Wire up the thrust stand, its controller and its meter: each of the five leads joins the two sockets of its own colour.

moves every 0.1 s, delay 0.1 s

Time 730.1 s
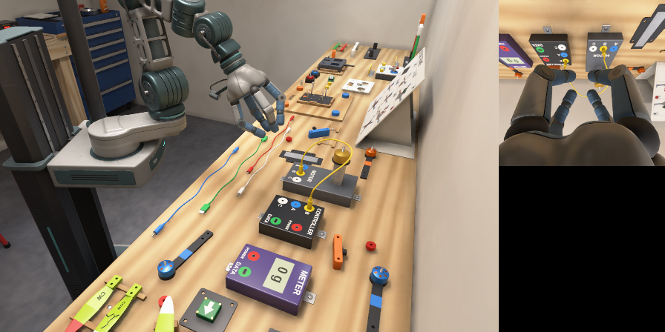C533 R512590436552582476582460541036t500472657i528500658m500527658r472500657e424520496

R504500517501496500500 B500500483
R504500517501496500500 B500500483
R504499516500496500500 B500500483
R504500515500496500500 B500500484
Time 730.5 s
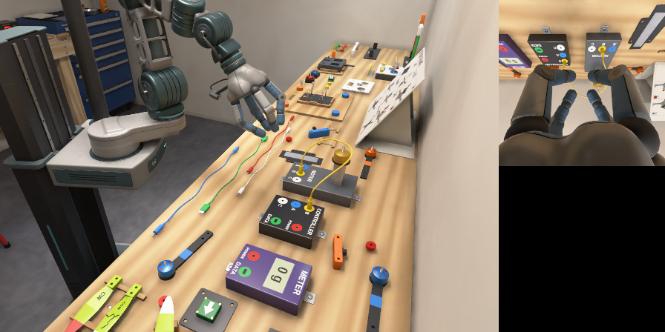C533 R512590436552582477582459541036t500472657i528500658m500527658r472500657e424519496

R504500516500496500500 B500500485
R504500516500497500500 B500500485
R503500515500497500500 B500500485
R503500514500497500500 B500500486
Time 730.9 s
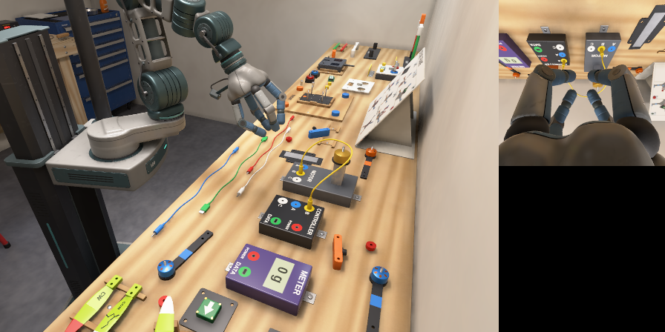C533 R512590437552582477582460542036t500472657i528500658m500527658r472500657e424520496

R503500513500497500500 B500500487
R503500513500497500500 B500500487
R503500513500497500500 B500500487
R502500512500497500500 B500500488
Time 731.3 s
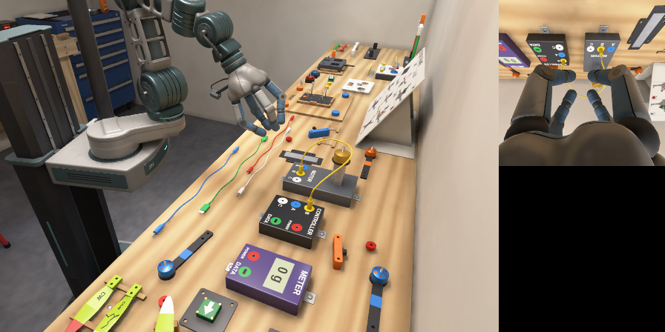C533 R513590438553582477581460542036t500472657i528500658m500527658r472500657e423520495

R502500511500497500500 B500500489
R503500511500497500500 B500500490
R503500511 B500500490
R502499510500498500500 B500500490
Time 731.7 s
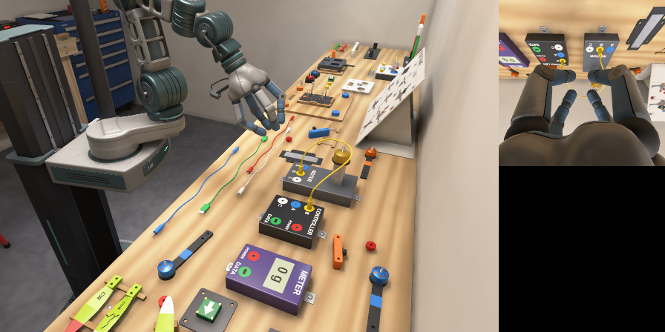C533 R513590438553582477581460542036t500472657i528500658m500527658r472500657e422520494

R502499509500498500500 B500500491
R502500509501498500500 B500500492
R502500508500498500500 B500500493
R501500507500498500500 B500500493
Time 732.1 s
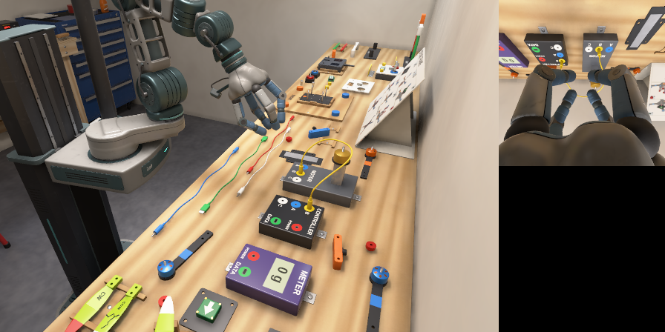C533 R513590439553582477581460543036t500472657i528500658m500527658r472500657e421520494

R501500507500498500500 B500500493
R502500507 B500500494
R502500506500499500500 B500500495
R501500505 B500500496
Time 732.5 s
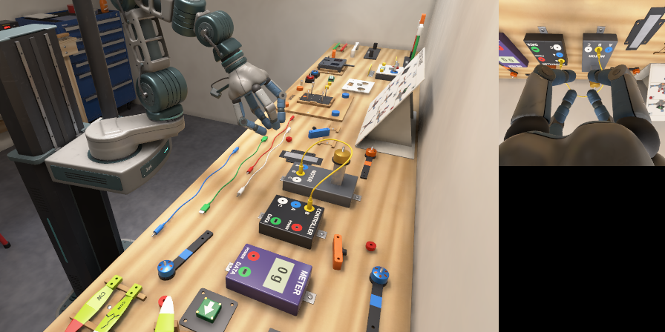C533 R513590439553582478581460543036t500472657i528500658m500527658r472500657e421520494

R501500505500499500500 B500500496
R501500505500498500500 B500500497
R500500503 B500500497
R500500502
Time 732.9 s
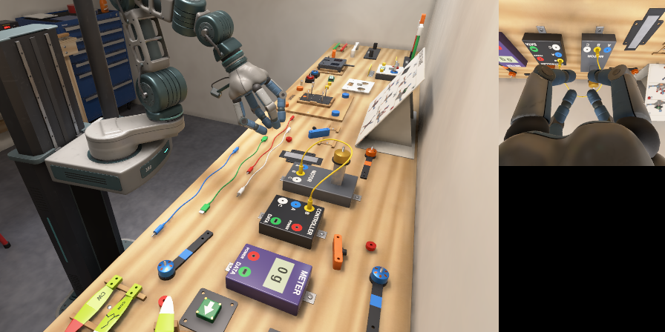C533 R513590440553582478580460544036t500472657i528500658m500527658r472500657e420520494

R501500502
R501500503 B500500500
R500500502500499500500
R500500501
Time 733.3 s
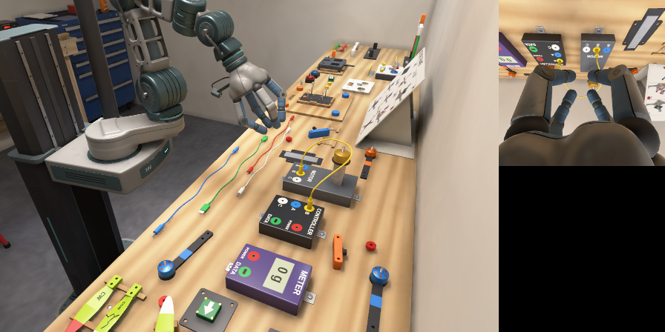C533 R513590441553582478580460544036t500472657i528500658m500527658r472500657e420520494

hold
hold
R498505501497501504500t500501500i498500500m500498500r501500500
R496512502494503508500t500505498i492500497m500492497r507500497
R495521503490506514500t500501500i499500500m500499500r501500500
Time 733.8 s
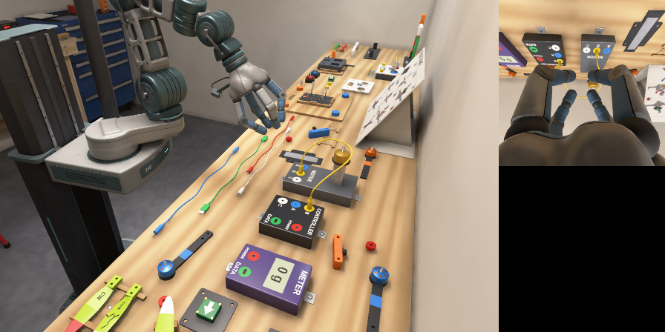C533 R513592441550583476582464544035t500473657i527500658m500527658r473500657e421520493

R493528504487508519500t500505498i491500497m500492497r508500497
R492532505485508522500t500499501i503500501m500503501r498500501
R492533505484508523500r498500501
R492533505484509524500
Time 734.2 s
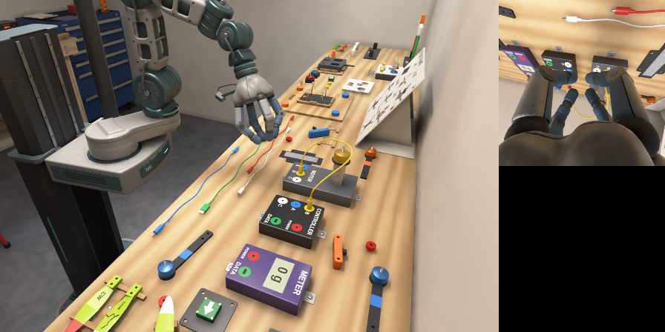C533 R509604442522587456592497539028t500476656i522500656m500522656r477500656e437518491

R492533504485510525500
R492534504486509524500
R492532504488508522500
R493525503491507518500
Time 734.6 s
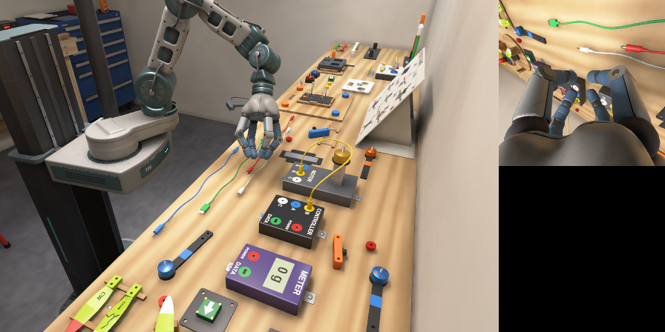C533 R505616443489579439591533525032t500475657i526500657m500526657r474500657e460526494

R495517501494505512500
R497509500497502506500
hold
hold
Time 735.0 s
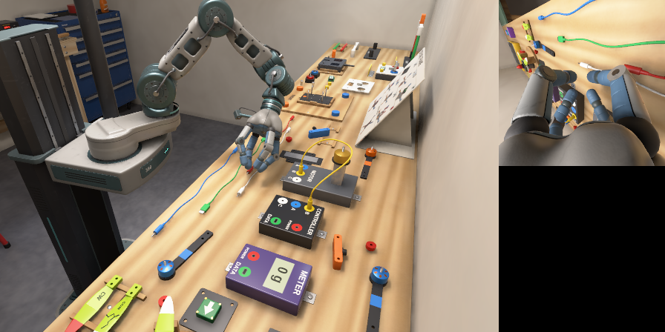C533 R502624444469568433584552514032t500475657i526500657m500526657r474500657e475537498

hold
hold
hold
R497503496t500502499i497500499m500497499r502500499
R494507491t500505498i493500497m500493497r507500497
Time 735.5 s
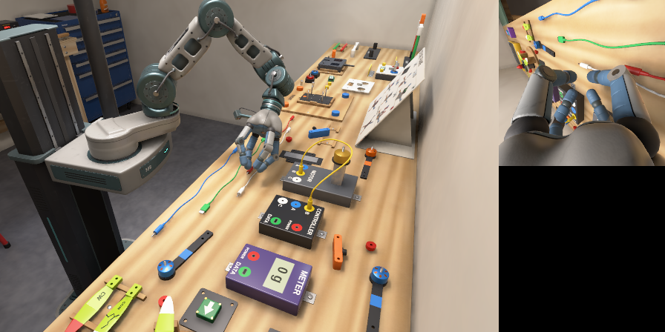C533 R502624444470568433584552515032t500474657i526500657m500526657r474500657e475537497

R489513484t500501499i498500499m500498499r502500499
R486516480t500503499i495500498m500495498r505500498
R486516481t500503499i495500498m500495498r505500498
R490514485
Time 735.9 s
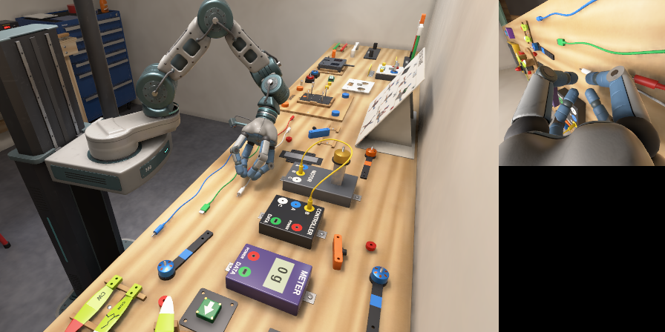C533 R498629438469568433584552514026t500477656i522500656m500522656r478500655e475536494

R494511490i496500499m500496499r504500499
R497509494t500497501i504500502m500504502r496500502
R498507497t500499501i500500501m500500501r499500501
R499505499t500502502i502500503m500502503r498500503
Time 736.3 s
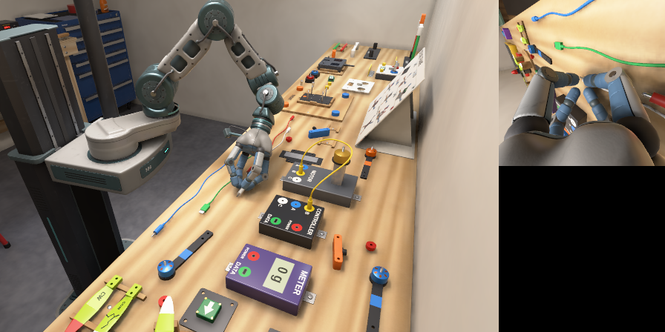C533 R494634433470568433584552514018t500480655i517500654m500517654r482500654e477537491

R500503500t500506502
Rt500502501i505500502m500505502r500500502
Rt500504500r503500501
R500502499t500502500
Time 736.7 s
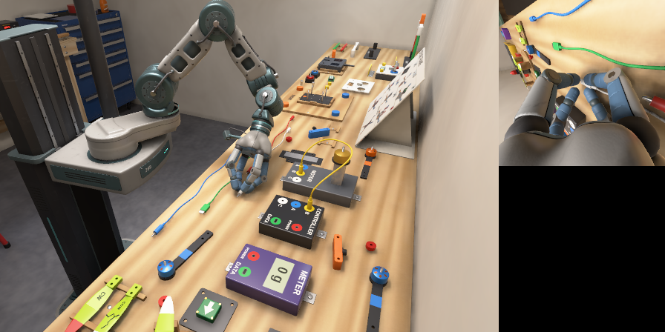C533 R494635433470568433584552514017t500483657i519500656m500519656r480500657e477538491

Rt500501500i503500501m500503501r502500500
Rt500502499i498500500m500498500r503500498
R500501500t500504497i494500498m500494498r507500496
R500499500
R500494500
R500489501r502500499
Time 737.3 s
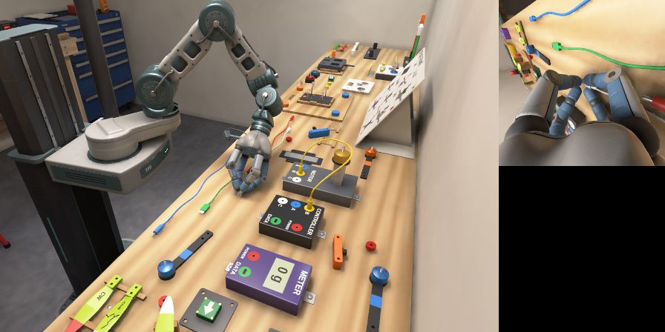C533 R494635433470568433584552515011t500487655i518500655m500518656r487500655e477538491

R501489501t500501500i495500498m500495498
R501492500
R500495500
Rm500494498r502500499
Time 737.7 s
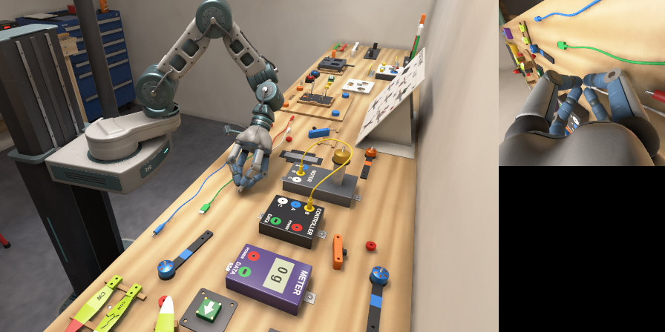C533 R495631433470568433584552515011t500488655i518500655m500518656r488500654e475535491

hold
Ri494500498
Rt500498501i499500500m500499500r497500501
hold
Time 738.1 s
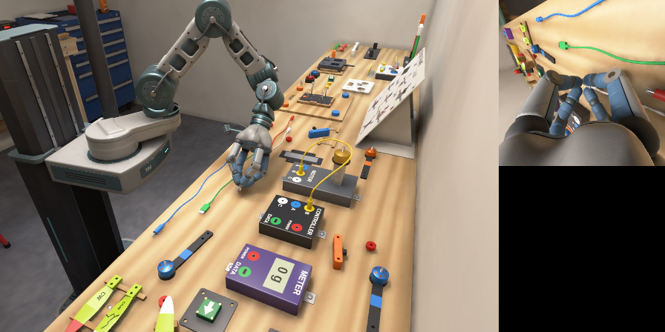C533 R494631433470568433584552515010t500488655i518500656m500517656r488500654e475535491

Rr498500501
Rt500503499i494500497m500494497r504500499
Ri493500497m500493497
hold
hold
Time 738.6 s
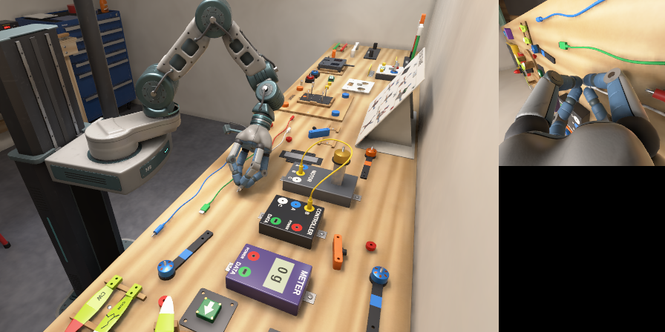C533 R494631433470568433584552515010t500489655i517500656m500517656r488500655e475535491

R499499493499500498500t500499501i498500500m500498500r498500501
R497497485498500496500
R495495475496500493500m500498499
R495493467495500491500t500503499i493500497m500493497r504500499
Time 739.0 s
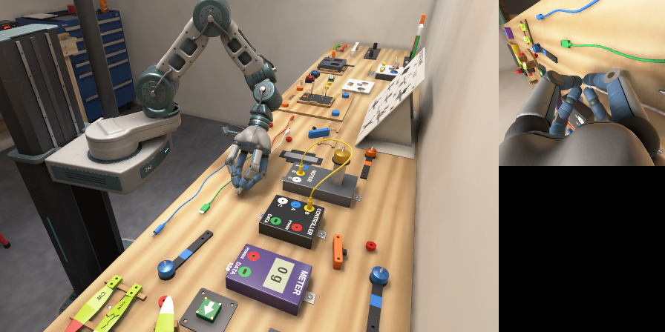C533 R494630429472568432586549514012t500487656i518500657m500518657r487500655e474534490

R496492463494500490500t500504498i492500496m500492496r505500498e490494486
R498493462494500489500
R499493462494499489500t500499500i496500499m500496499r501500500
R500493461494499489500i498500499m500497499r499500500
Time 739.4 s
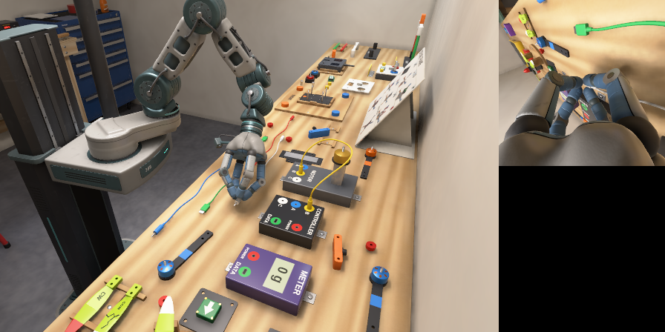C533 R493626410484565425594534510009t500489655i517500656m500517656r489500655e470531481

R502493461495500489500
R502493462495500489500
R502495461495499489500t500503499i493500497m500493497r504500498
R500496461496499489500i492500497m500492496r505500498
